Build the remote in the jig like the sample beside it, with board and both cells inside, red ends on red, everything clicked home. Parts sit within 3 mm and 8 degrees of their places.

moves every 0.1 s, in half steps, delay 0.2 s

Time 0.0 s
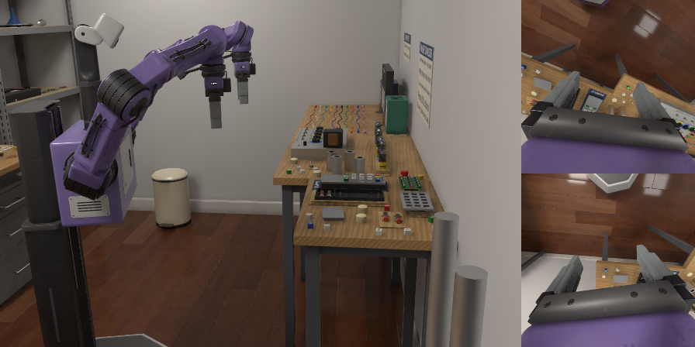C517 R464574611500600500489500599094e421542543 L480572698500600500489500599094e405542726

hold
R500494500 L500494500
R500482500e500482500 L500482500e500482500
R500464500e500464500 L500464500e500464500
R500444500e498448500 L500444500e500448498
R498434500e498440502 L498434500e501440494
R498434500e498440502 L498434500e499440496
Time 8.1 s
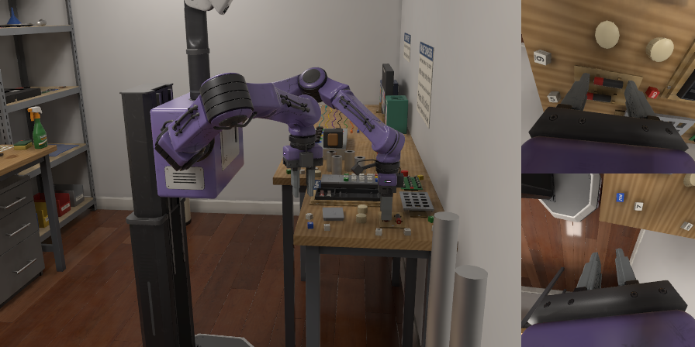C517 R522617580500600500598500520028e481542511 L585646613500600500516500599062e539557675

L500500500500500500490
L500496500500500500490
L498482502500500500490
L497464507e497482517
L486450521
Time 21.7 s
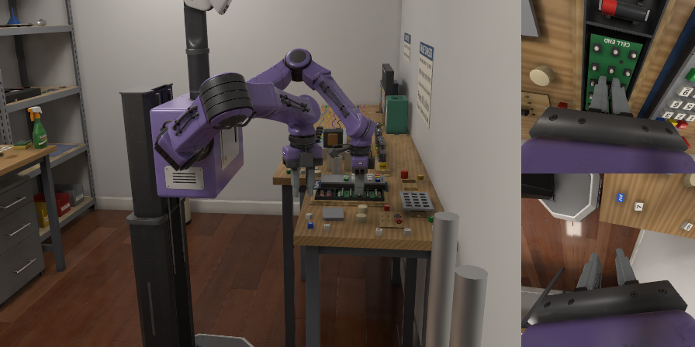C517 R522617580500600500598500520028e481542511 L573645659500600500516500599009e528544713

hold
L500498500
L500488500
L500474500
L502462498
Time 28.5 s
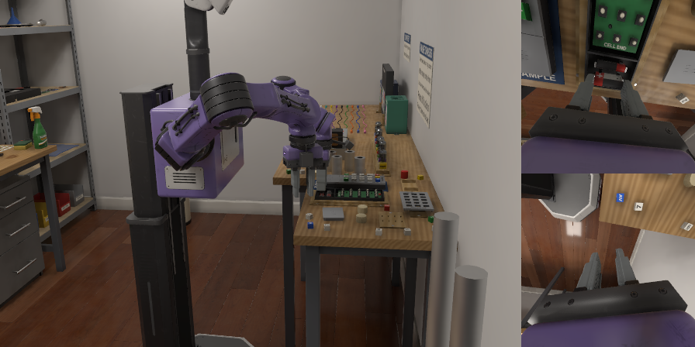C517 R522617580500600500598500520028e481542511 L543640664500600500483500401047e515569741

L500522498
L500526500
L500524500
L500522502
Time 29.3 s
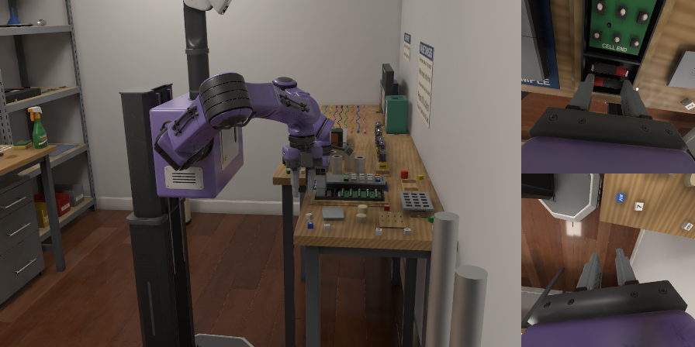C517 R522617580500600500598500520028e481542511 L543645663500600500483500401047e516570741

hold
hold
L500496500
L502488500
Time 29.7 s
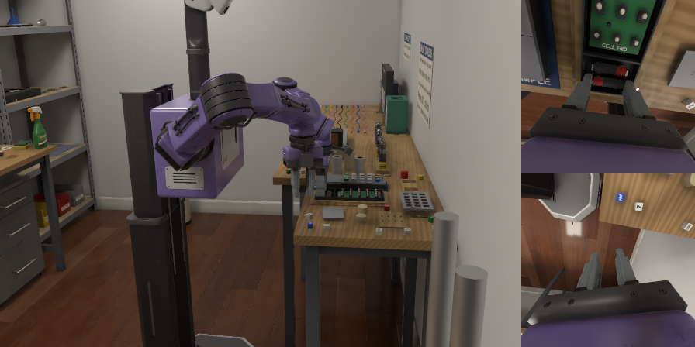C517 R522617580500600500598500520028e481542511 L543645664500600500483500401054e516570741

L502482500
L500482500
hold
hold
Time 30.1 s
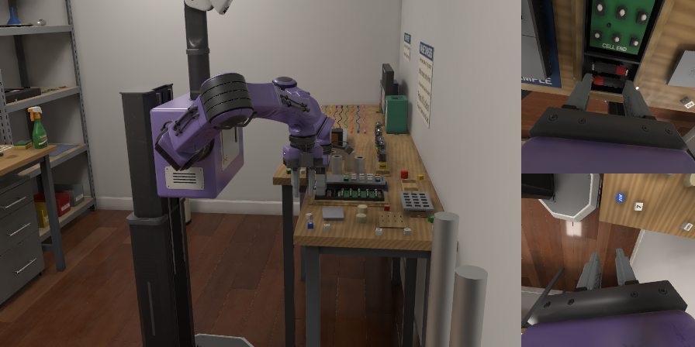C517 R522617580500600500598500520028e481542511 L543643664500600500483500401054e516570741

hold
hold
L500500500500500500465
hold
hold
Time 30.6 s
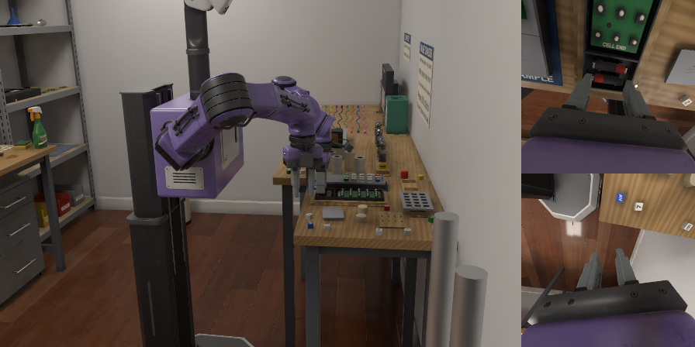C517 R522617580500600500598500520028e481542511 L543642664500600500483500401054e515569741

hold
L500506500
L500514500
L500524500
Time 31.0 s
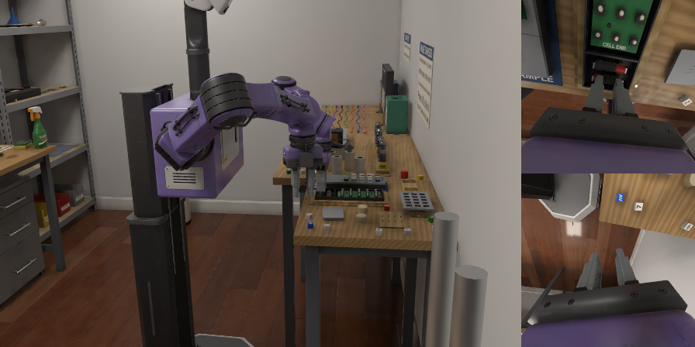C517 R522617580500600500598500520028e481542511 L543642664500600500483500401019e515569741

L500530500e506516497
L500528500
hold
hold
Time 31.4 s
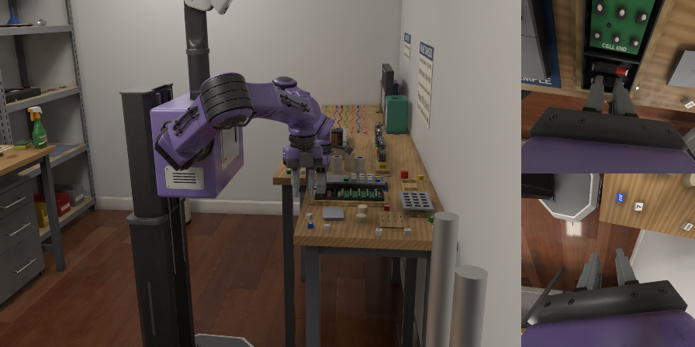C517 R522617580500600500598500520028e481542511 L543644664500600500483500401019e516570741

hold
hold
hold
R505500483 L500506500
R504500458 L500488500
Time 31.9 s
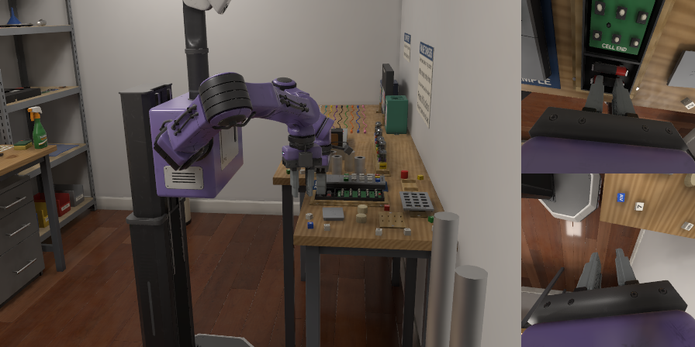C517 R522617580500600500598500520028e481542511 L543644664501600500483500401019e516571741

R503500422 L500472498
R500500394 L500458492500502500500
R498498374 L501454473500518500500
R497500370 L503460453500538500500
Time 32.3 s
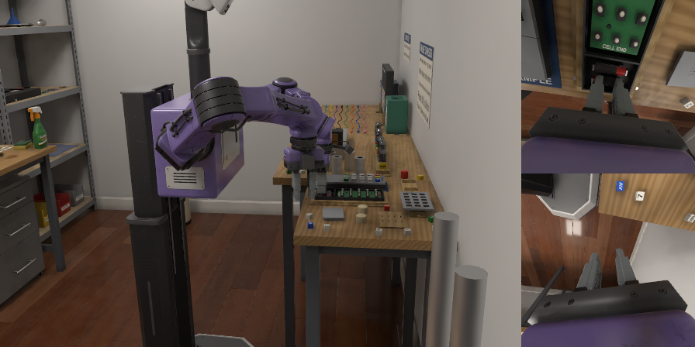C517 R523617573500600500598500520028e477543507 L543643664500600500483500401019e516570741

R499500388 L509472429500568500500e554484443
R500502414 L513482412500596500540e566490428
R500502447 L514492404500616500540e568502422
L512498402500626500540
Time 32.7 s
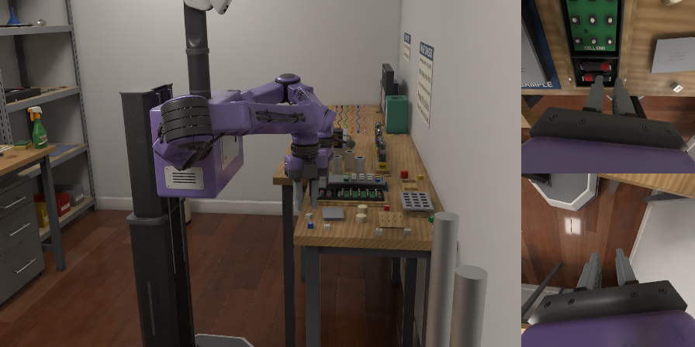C517 R523617554500600500598500520028e463550499 L544636656500600500462500408019e520567737

L511504400500630500516
L511506400498630500500
R500500500500500500500 L513512398498620500500e550530411
L512518402498604498500e542536414
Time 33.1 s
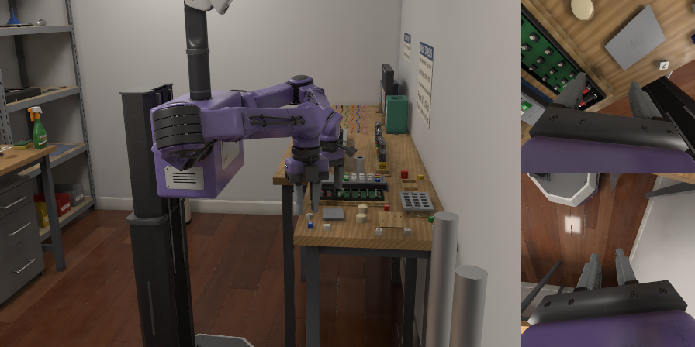C517 R523617550500600500598500520028e458553497 L546636641500600501413500452074e530567724

L509528423498572498500
L507532450498542498500
L503526475
L502516491
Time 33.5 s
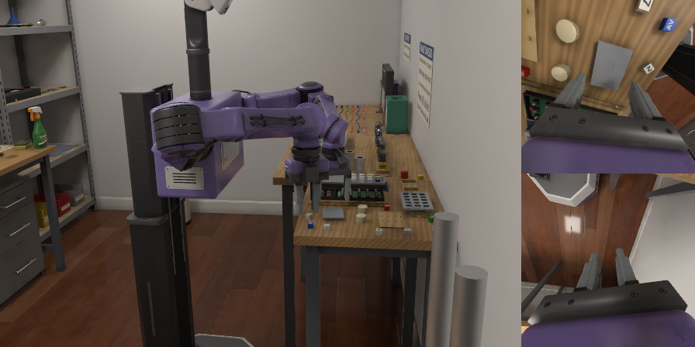C517 R523617550500600500598500520028e458553497 L548638628500600500400500500074e538571710

hold
L500502500
hold
hold
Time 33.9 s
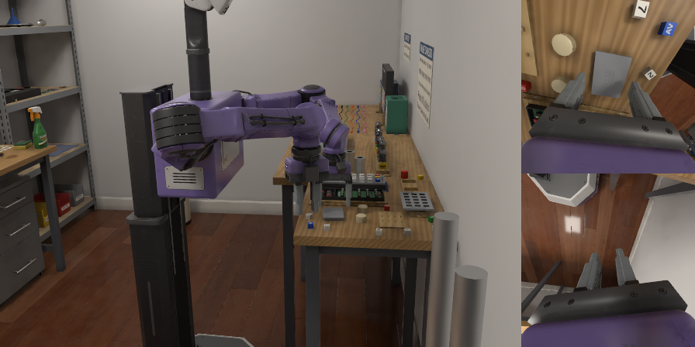C517 R523617550500600500598500520028e458553497 L548641625500600500400500508074e539574707

L498514500
L496524501
L496532501
L496530503
L498524502
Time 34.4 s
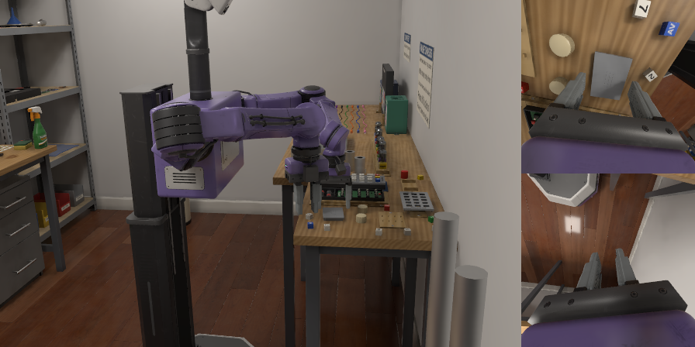C517 R523617550500600500598500520028e458553497 L548644625500600499400500507074e539574707

L498518500
hold
L500506500500500500460
L500502500500500500460
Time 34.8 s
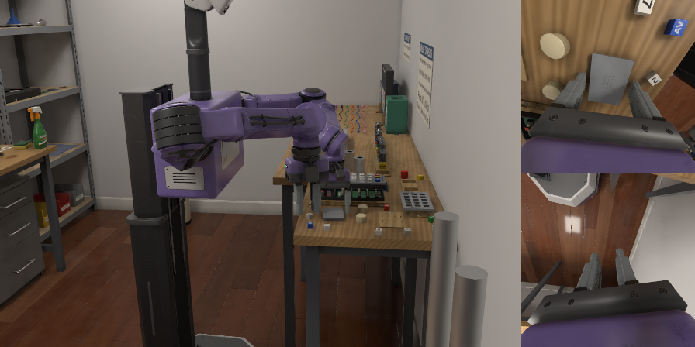C517 R523617550500600500598500520028e458553497 L548647625500600500400500507074e539576707

L500500500500500500460
L500500500500500500490
L500498500500500500490
L500484502500500500490
L499466506500496500500e497488507
L500452518500474500500
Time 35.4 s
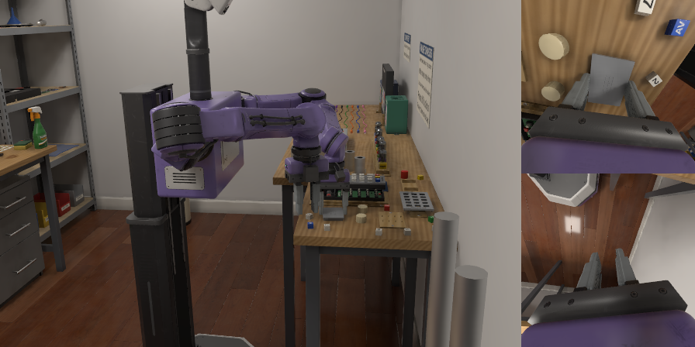C517 R523617550500600500598500520028e458553497 L548648625500600500400500508060e539577707

L498448531500446500500
L499454545500410500500
L498464553500386502500e476454545
L499474555500370502500e474458546
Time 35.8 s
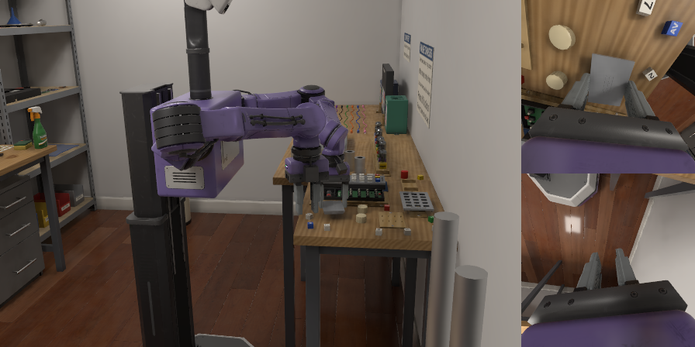C517 R523617550500600500598500520028e458553497 L548642627501600499400500497060e538573710

L497482556500362502500e472464546
L496488554500360502500e472464542
L496492552500360500500e471466540
L497492549500360500500e471470538
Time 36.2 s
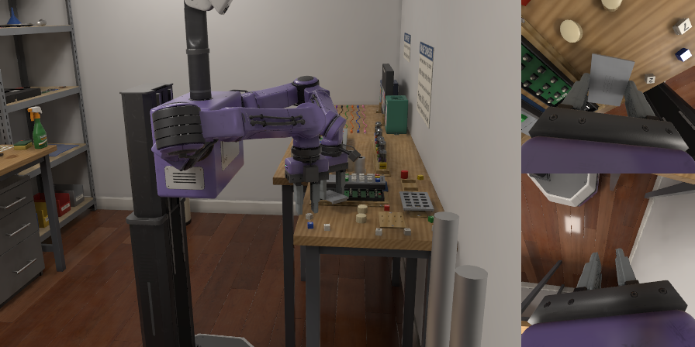C517 R523617550500600500598500520028e458553497 L547637635500600499422500437060e534566717

L497494549500360500500e470472536
L499494549500360502500e470474534
L498494551500360502500e468474533
L498494553500360502500e464478537
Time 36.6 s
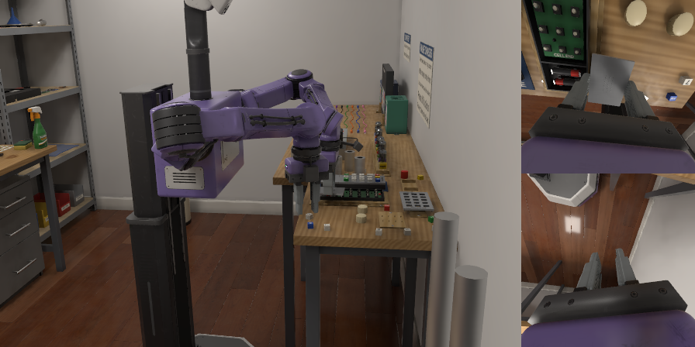C517 R523617550500600500598500520028e458553497 L547636643501600499487499401060e529561723

L497494556500360500500e461482540
L497494560500360500500e457484543
L496496564500364502500e454490546
L497504560500384502500e459496541
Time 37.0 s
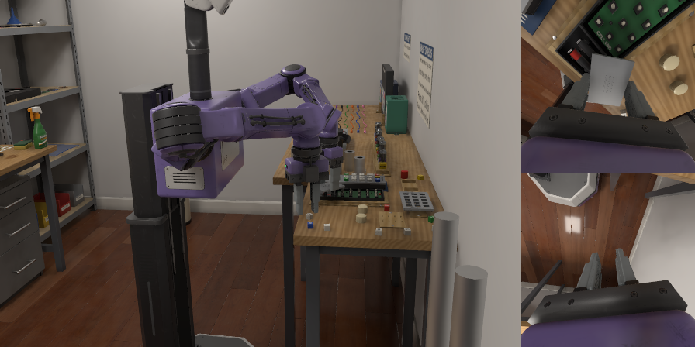C517 R523617550500600500598500520028e458553497 L547635650500600499551499414060e524558730

L496510554500412502500e464508537
L499510535502446500500
hold
hold
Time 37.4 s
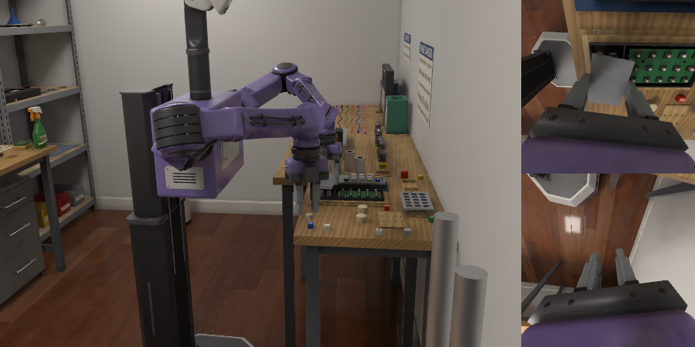C517 R523617550500600500598500520028e458553497 L546635661500600499596500472060e517557736

L500500502
hold
hold
L500516502504500489500
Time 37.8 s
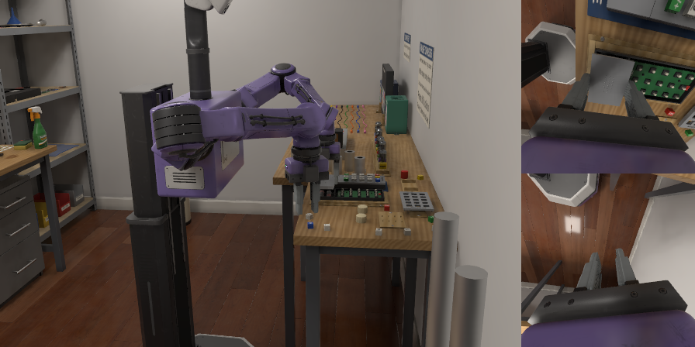C517 R523617550500600500598500520028e458553497 L546636663501600500599500484060e516558738

L502530502508500480500
L502534500
L502528500504500487500
L502516500
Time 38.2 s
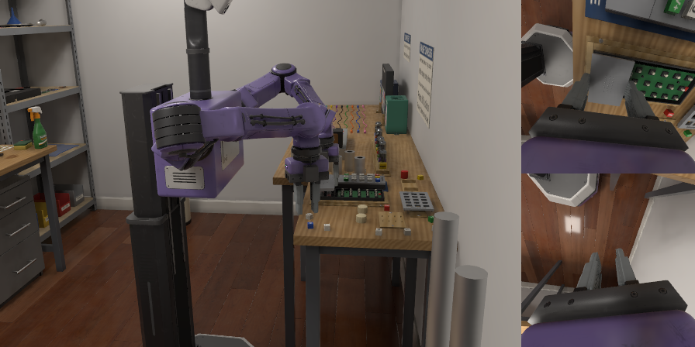C517 R523617550500600500598500520028e458553497 L546639663506600503599494484060e516558738

hold
L496504499
L493502497500500502500
L493504495499500506500
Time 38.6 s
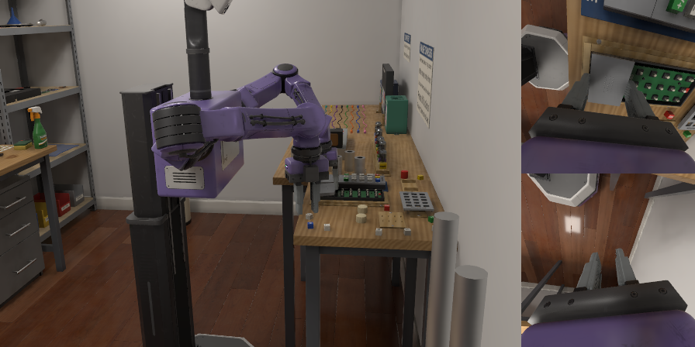C517 R523617550500600500598500520028e458553497 L546641663510599504598491484060e517558737

L497504496496500513500
L500508500493500516500
L502508502493500516500
hold
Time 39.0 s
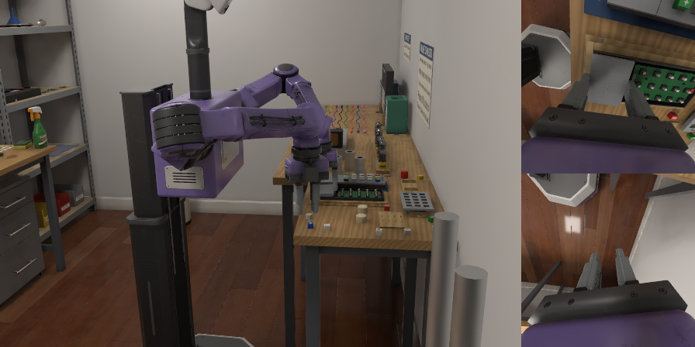C517 R523617550500600500598500520028e458553497 L545642663506600503599494484060e518558736

L502504502
hold
hold
L500500500
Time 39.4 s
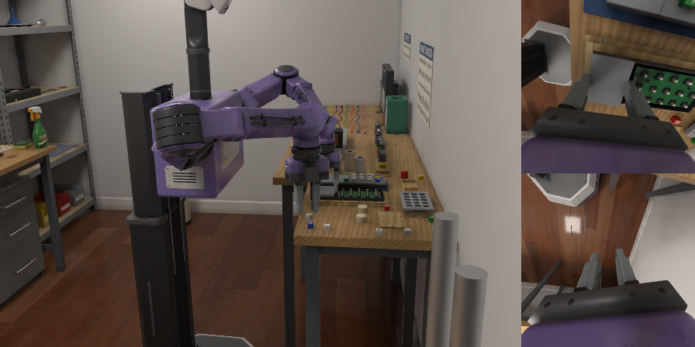C517 R523617550500600500598500520028e458553497 L546643663501600500599499484060e518559737

hold
L500502500
L500508500
L500516500
L500524500
L500532500
L500532500
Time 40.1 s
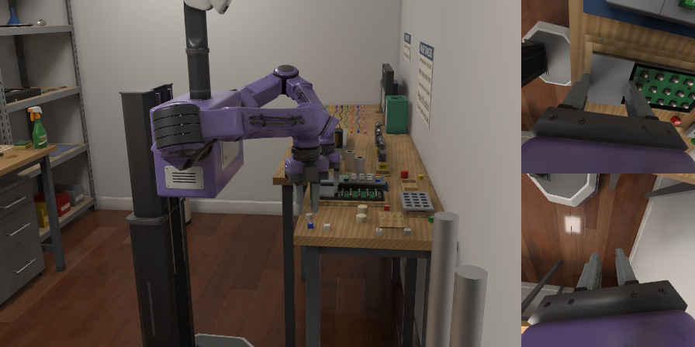C517 R523617550500600500598500520028e458553497 L546643663501600500599499484060e518559737

L500530502
L500516502e500512502
L500502502e497508505
L500498502
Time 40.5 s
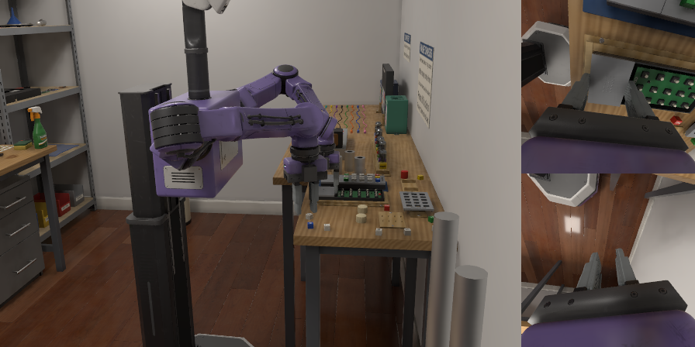C517 R522617550500600500598500520028e459553497 L546644663502600500599498484060e518559736

L500498502500500502514
hold
hold
hold
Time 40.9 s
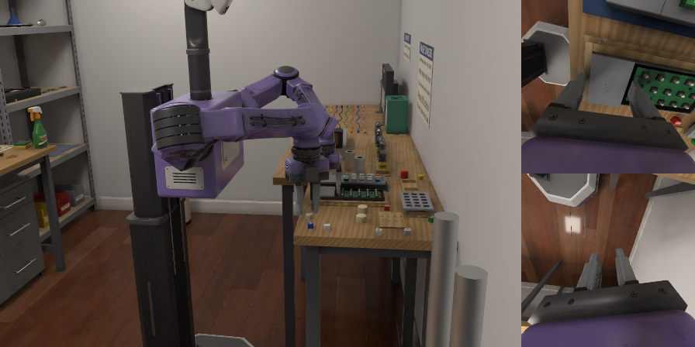C517 R523617550500600500598500520028e458553497 L546644663501600500599499484074e518560737

L500496498
L500486500
L500470500
L504458499
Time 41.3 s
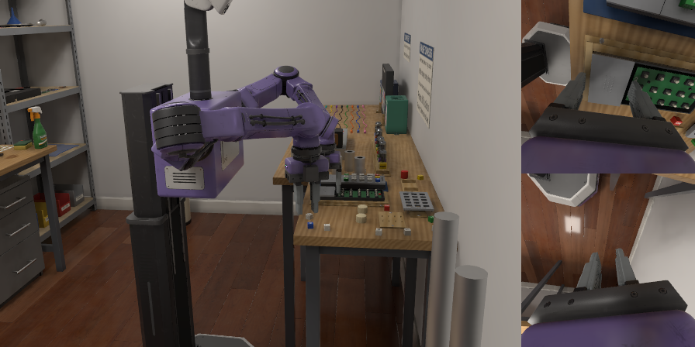C517 R523617550500600500598500520028e458553497 L546643663500600500599500484074e518560737

L511452496
L534454487
L561462478
L595476467e545484447
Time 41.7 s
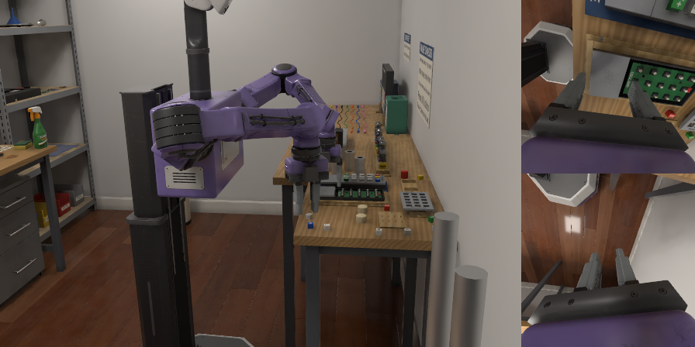C517 R523617550500600500598500520028e458553497 L547637663501600500599499484074e517558737

L624488456498500502520e559492427
L643498450e568500411
L652504446e570508401
L656506443e569516393
